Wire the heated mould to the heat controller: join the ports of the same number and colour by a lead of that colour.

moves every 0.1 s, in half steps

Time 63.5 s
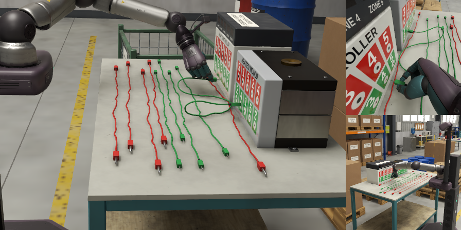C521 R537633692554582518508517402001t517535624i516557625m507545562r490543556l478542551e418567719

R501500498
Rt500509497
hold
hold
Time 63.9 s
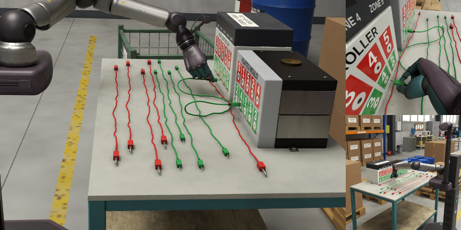C521 R538633692555582519508517402001t517535624i516557626m507545562r490543556l478542551e419567719

R501498498500494497500
R504498498501488496500
R510498498
R514498499
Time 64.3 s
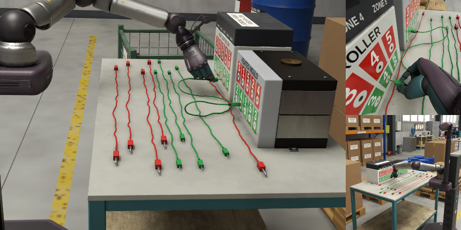C521 R538633693555581521513517402001t517535624i516557626m507545562r490543556l478542551e419566719

R515498497
R516500500
R513498500
R513498500
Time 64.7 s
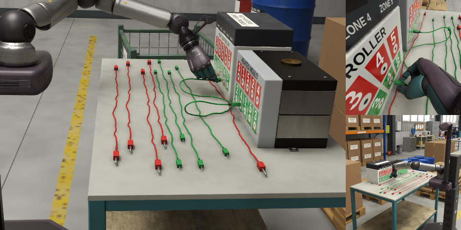C521 R541633693555581522513517402001t517535624i516557626m507545562r490543556l478542551e421567718

hold
Rt501511497i501489496
Rt502513496i502487495
Rt503515495i503485494
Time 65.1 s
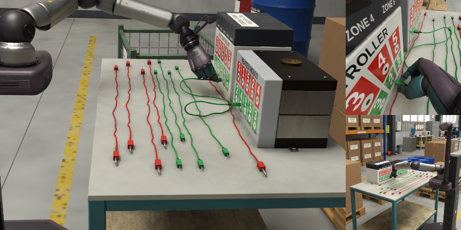C521 R542633693555581522513517402001t516535624i516557625m507545562r490543556l478542551e422567718

Rt503517494i503483493
Rt503519493i503481492
R507496504t504529487i505472486m500500501
R515496507t505534483i507467482
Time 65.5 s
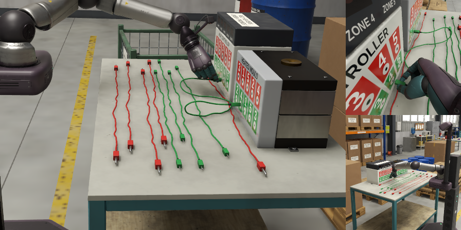C521 R542633693555581522513517402000t516536624i516557625m507545563r490543556l478542551e422567718

R524494509t505534483
R529496509i507467481
R530496507m500500499
Rt504533483i507466481
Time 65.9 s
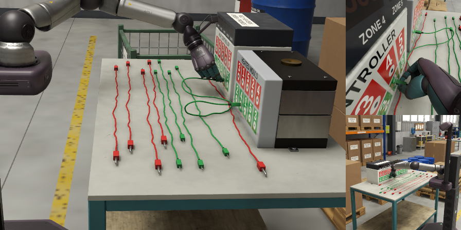C521 R545633693554581521512517402000t514538623i516558625m507545563r490543556l478542551e425569716

R512498505
R501498498
R497500497
R497500497
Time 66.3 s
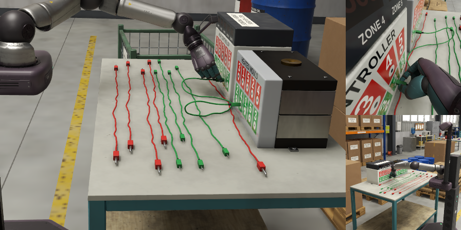C521 R545633693555581521513517402000t513538623i516558625m507545562r490543556l478542551e425568716

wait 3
Rt502518493i503481492
Rt499500500i500499500
Rt500498500i500502500
Rt500496500i500504500
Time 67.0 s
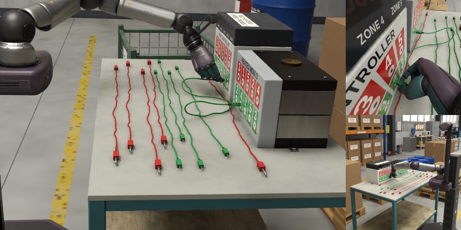C521 R545633693555581522513517402002t513535624i516559626m507545562r490543556l478542551e424568716

Rt501492500i499507499m500500502r500499502l500499501
Rt501492500i499507499m500497504r500500504l500499504
Rt501495501i499504500m499500506r500499505l500499503
Rm499498506r500499503l501499505
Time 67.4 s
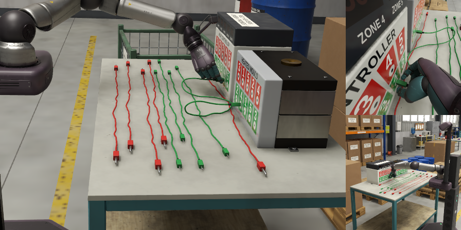C521 R545633694555581522513517402012t514528624i515567625m507543566r490543560l478540554e424568716

Rt501500500m499500507r500497504l500500503
Rt501500500r500498504l500500503
R488488495m500501504l500500502e489500507
R469472490r500500502
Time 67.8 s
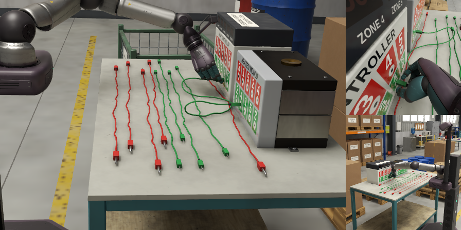C521 R545633693555581522513517402012t515528624i515567626m506543573r490540564l478540558e424568717

R446450486498494499500i500499500m500501502r500500502
R427432481498488499500l501500501
R416418485498478499500
R412412489497466497500l501499501
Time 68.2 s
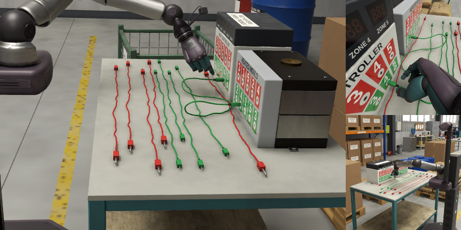C521 R535623691554580525519517403013t515528624i515566626m506544574r490540566l479540559e414557719

R418420507498458496500
R430440530497454495500
R447464557497452495500
R461484574495450496500
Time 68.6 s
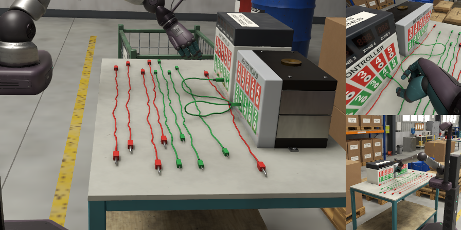C521 R523612696549579536543514411013t515528624i515566626m506544574r490540566l479539559e401539714

R471496588495450496500
R477504593497450495500
R480508598497450495500
R482510600497448495500
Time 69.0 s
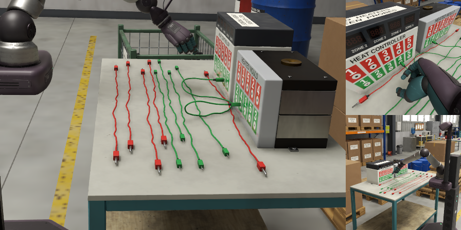C521 R518612711538580547567511427013t515528624i515566626m506544574r490540566l479539559e399529707

R482510602497448495500
R483508601497450495500
R482508602497450495500
R482510602498450496500
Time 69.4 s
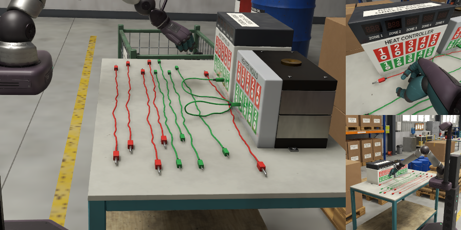C521 R515615729526580554586507449013t515528624i515566626m506544574r490540566l479539559e404524700

R483510601498448496500
R485512599498448496500
R486516595498448493500
R485526589498450493500
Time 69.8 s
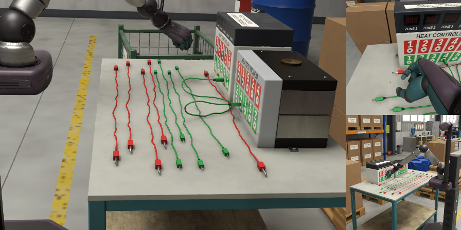C521 R511617746511581558597504476013t515528624i515566626m506544574r490540566l479539559e415522691

R487546575497450495500
R492566556498452496500
R496580533498458496500
R500578516500466497500
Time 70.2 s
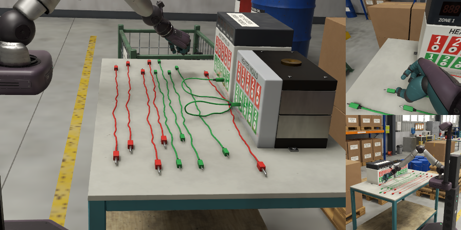C521 R509627757497582557600501503013t515528624i515566626m506544574r490540566l479539559e432527681

R499562504501476498500
R498536499
R498516496
R498504496500498500500
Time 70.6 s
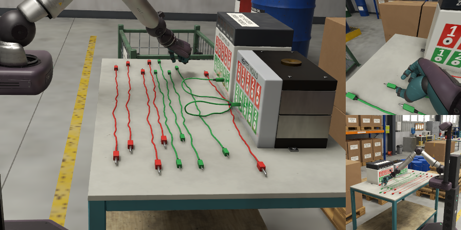C521 R509635758492582557599500514013t515528624i515566626m506544574r490540566l479539559e442534674

hold
hold
hold
hold
R496508515
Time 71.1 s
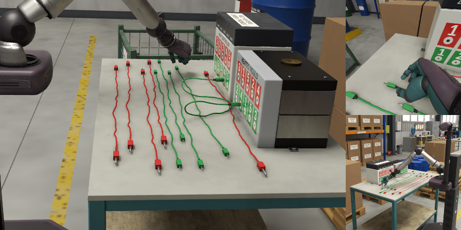C521 R509635758492582557599500514013t515528624i515566626m506544574r490540566l479539559e443534674

R496520530
R493532539500498500500
R495536537
R495536525
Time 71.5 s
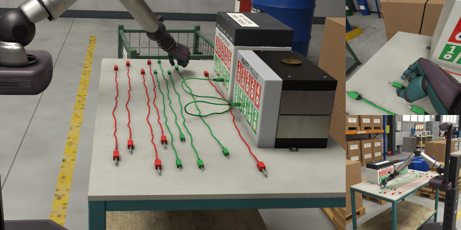C521 R509640763491582557599500515013t515528624i515566626m506544574r490540566l479539559e443538679

R496532515
R496520507
hold
hold
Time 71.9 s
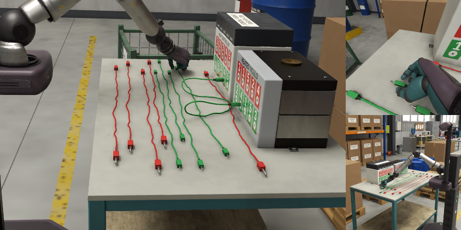C521 R508644765491582557599500515012t515528624i515566626m506544574r490540566l479539559e444541682

hold
Rt500505500i501494500
hold
R497502497
Rt499505500i500494500
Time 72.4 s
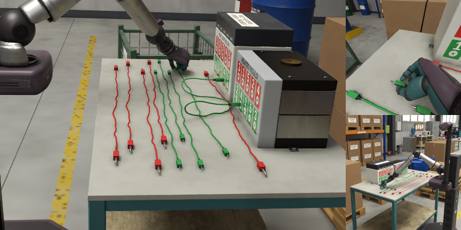C521 R508644765491582557599500515006t516531625i516561626m506544574r490540566l479539559e444541682

Rt499505500i500495500
Ri500494500
Rt499501499
Rt499509497i501491497m500500499r500500499l500500499
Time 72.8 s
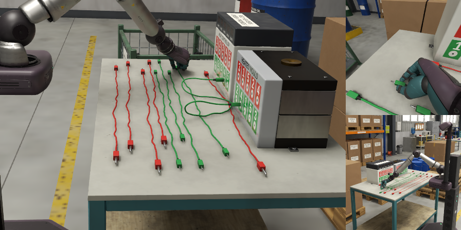C521 R508644765491582557599500515002t516533625i516557627m506544574r490540566l479539559e444541682

Rt500516494i503484493m500500497r500500497l500500497
R497502497500500500500t502522492i504480491
Rt501521492m500500497r500500497
Rt501520493m500500497r500500497l501501498
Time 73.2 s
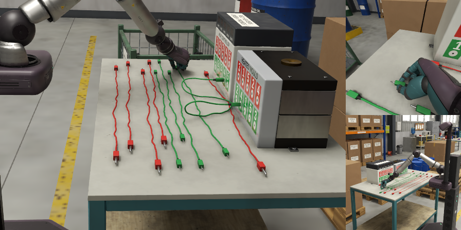C521 R508644765491582557599500515000t516535624i517556626m506544571r490540563l479539557e444542682

Rm500500497l501501498
Rm500500497r500500497l501501498
Rm500500497r500500497l500500498
hold
R498496496m500500497r500501497l500500498
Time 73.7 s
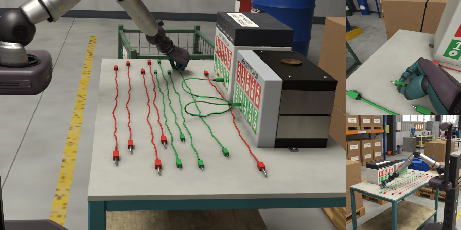C521 R508644765491582557599500515000t516535624i518556626m506544567r490540559l479540553e444542682

R492478491500504500500
R481456482500508500500t502520493m500500497l500501498
R454446461502520501500t502514496i501486495r500501499
R429452438502532504500t502509498i500491497m500501498
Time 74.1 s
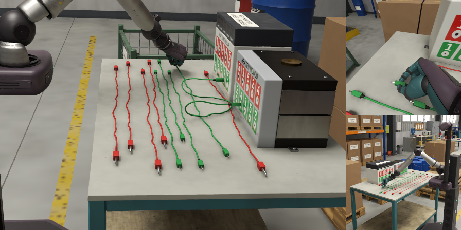C521 R504638762495582558600501509000t516535624i517556626m506544564r490541557l478541551e439536682

R416464419502542510500t502510497i500490496r500501499l500501499
R420468409501544514500t502512496i501487495r499501499
R433472405500544518500t502515495i502486494
R449476405499542523500t502517494i503484494r499502499
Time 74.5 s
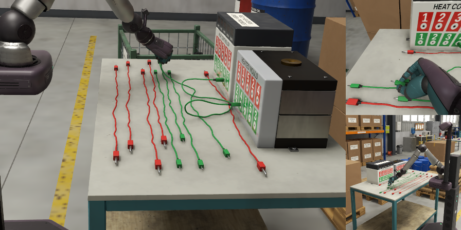C521 R492633748502581558598509484001t516535624i516556626m506545563r490542556l478542551e422522686

R463478404497542526500t502518494i503482493
R474478403497540529500t502520493i503480492
R484478403497540529500
R493478400497540529500i503480491
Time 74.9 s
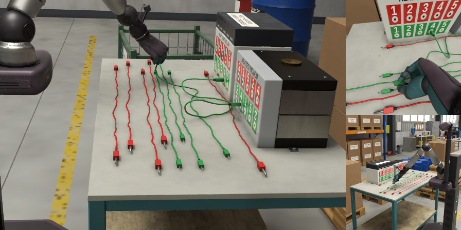C521 R489630732503582557590523462000t516536624i522556626m506545563r489543556l478542551e406517690

R499478395497540529500i499479490
R506478390498540527500t505519493
R508478384498542524500
R509478380496544520500t508520492i501480491
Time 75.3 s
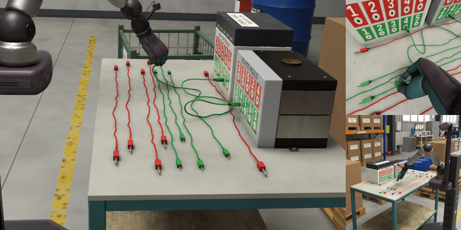C521 R490627716503583555576534445000t515535624i518556626m506545563r489543556l478542551e399517694

R512480380496544515500t506514495i500486494
R518482382495546509500t505516494i502485494
R529484388495546503500t501514495i502487495
R538488396493546496500t498509497i501491497
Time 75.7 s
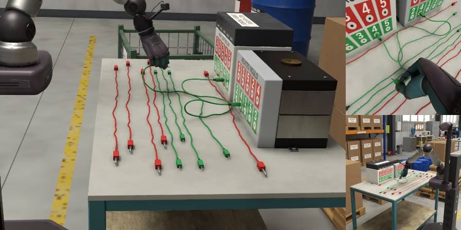C521 R494624695513585551554537424001t520535624i516556626m506545563r489543556l478542551e398518696

R552494410491546489500e518552554
R561500424489544485500e524568565
R577508439489544483500e535588574
R586512450488542480500
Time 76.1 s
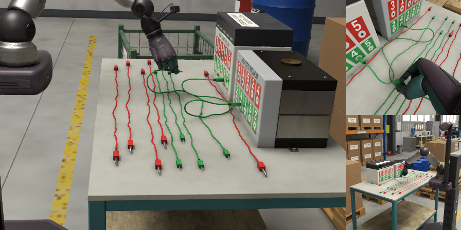C521 R504624683529586541538529412001t519535624i516557626m506545563r489543556l478542551e402528705

R596516460488542480500
R599520469490540478500
R597522477491534479500
R592524486491528482500
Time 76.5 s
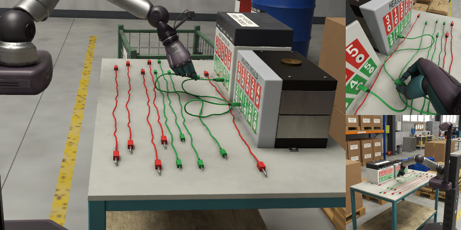C521 R523627677549583526518520404001t519535624i516557626m506545563r489543556l478542551e411547715

R582524496495522488500t498508498
R574524502496516492500
R566522506500512494500t498510497i502489496
R556520505500508497500t499509497i501490496
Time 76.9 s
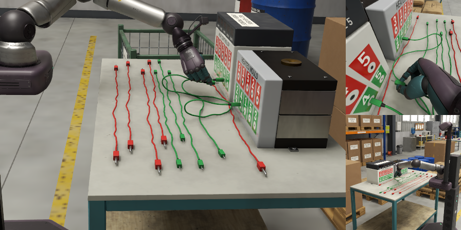C521 R535631677554582520510517402001t517534624i516557626m506545563r489543556l478542551e420562717

R536512504
R517506501i502491497
hold
hold
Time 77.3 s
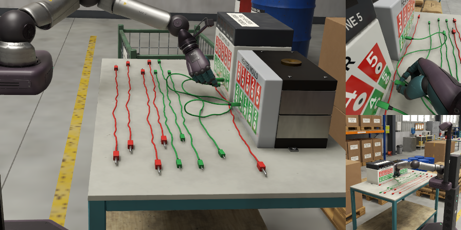C521 R540633678555581518508517402002t517534624i517557626m506545563r489543556l478542551e423565716

hold
hold
hold
R501498498500496500500
R505498497500492500500
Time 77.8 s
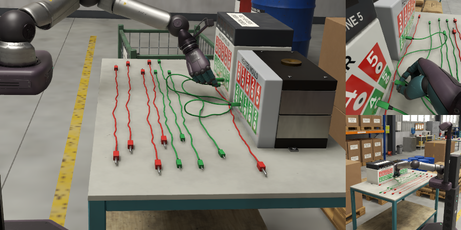C521 R540633678555581519508517402001t517535624i517557626m506545563r489543556l478542551e423565716

R510498498
R513498497
R514498499
R514498499
